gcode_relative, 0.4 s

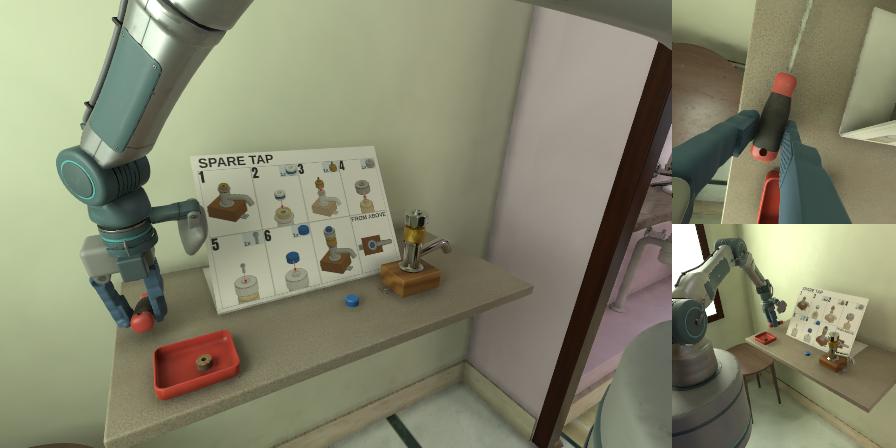R 654 350 41, 15 -9 -98, -10 -99 7, 32. Base. Camera 98 324 381, 82 -46 -36, -48 -88 2

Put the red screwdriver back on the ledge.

G91 G1 X0.3 Y-1.4 Z-18.0 A-0.7 B-0.1 C0.4 S21.0
